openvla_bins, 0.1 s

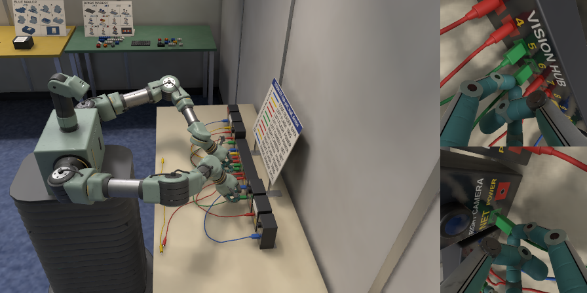R 79 214 1505, 52 57 64, -86 37 36, 16, tips 0 28 100, 4 4 143, -11 7 146. L 53 102 1656, 58 60 55, 81 -52 -28, 14, tips 0 -28 101, 8 -2 144, -8 -2 144. Base. Camera 1127, 4 -80 -60

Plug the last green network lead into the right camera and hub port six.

129 129 128 128 128 128 1 128 128 128 128 128 128 128 128 128 128 128 128 128 128 128 20 128 128 128 128 128 128 128 128 128 128 128 128
